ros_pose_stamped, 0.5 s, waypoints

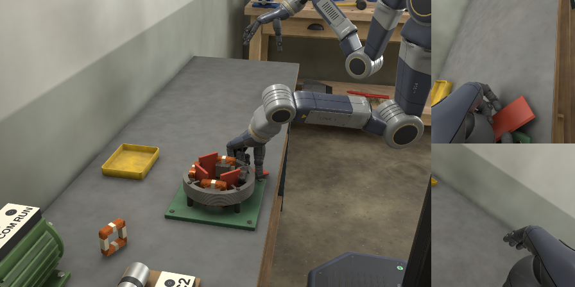R 487 -314 1001, 13 19 -97, 98 14 16, 96, tips 15 -12 123, 21 106 124, 4 106 125, -13 107 122, -28 104 102. L 441 223 809, 0 19 -98, -69 71 14, 22, tips 17 -21 107, 17 -72 107, 6 -45 65, -10 -42 57, -22 -41 52. Base. Camera 307 1178 1394, 20 -87 -46, -97 -23 1
right_pose: {position: {x: 0.4871, y: -0.3144, z: 1.0013}, orientation: {x: -0.646, y: -0.754, z: -0.116, w: 0.012}}
right_gripper: {position: 0.0960}
right_thumb: {thumb_x: 0.0149, thumb_y: -0.0119, thumb_z: 0.1231}
right_index: {index_x: 0.0211, index_y: 0.1056, index_z: 0.1242}
right_middle: {middle_x: 0.0039, middle_y: 0.1062, middle_z: 0.1253}
right_ring: {ring_x: -0.0125, ring_y: 0.1067, ring_z: 0.1216}
right_little: {little_x: -0.0282, little_y: 0.1043, little_z: 0.1022}
left_pose: {position: {x: 0.4414, y: 0.2230, z: 0.8093}, orientation: {x: -0.367, y: 0.925, z: 0.090, w: 0.035}}
left_gripper: {position: 0.0221}
left_thumb: {thumb_x: 0.0166, thumb_y: -0.0212, thumb_z: 0.1065}
left_index: {index_x: 0.0170, index_y: -0.0719, index_z: 0.1075}
left_middle: {middle_x: 0.0060, middle_y: -0.0447, middle_z: 0.0648}
left_ring: {ring_x: -0.0104, ring_y: -0.0424, ring_z: 0.0572}
left_little: {little_x: -0.0216, little_y: -0.0407, little_z: 0.0523}
base: {forward: 0.0000, left: 0.0000, turn_left: 0.000}

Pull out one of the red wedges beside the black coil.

right_pose: {position: {x: 0.4870, y: -0.3144, z: 1.0015}, orientation: {x: -0.646, y: -0.754, z: -0.117, w: 0.011}}
left_pose: {position: {x: 0.4416, y: 0.2221, z: 0.8211}, orientation: {x: -0.367, y: 0.925, z: 0.089, w: 0.035}}
left_gripper: {position: 0.0070}
left_thumb: {thumb_x: 0.0164, thumb_y: -0.0242, thumb_z: 0.1051}
left_index: {index_x: 0.0177, index_y: -0.0682, index_z: 0.1069}
left_middle: {middle_x: 0.0060, middle_y: -0.0448, middle_z: 0.0648}
left_ring: {ring_x: -0.0106, ring_y: -0.0427, ring_z: 0.0570}
left_little: {little_x: -0.0212, little_y: -0.0406, little_z: 0.0522}
base: {forward: 0.0000, left: -0.0002, turn_left: 0.000}
